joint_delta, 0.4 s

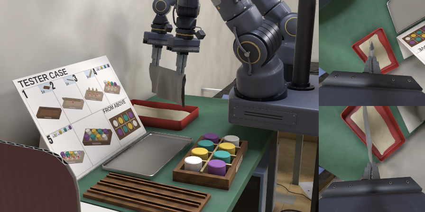R joints -28 48 -11 82 -6 51 54, 539 -21 195, 8 14 -99, 51 84 16, 2. L joints -8 31 26 118 -48 53 35, 376 77 194, 11 6 -99, 52 85 11, 2. Torso joints 574. Base. Camera -260 1304 472, 49 -83 -28, -86 -50 -2

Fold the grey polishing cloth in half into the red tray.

R500574561396500529409503 L487477455524492497623503 B500500500
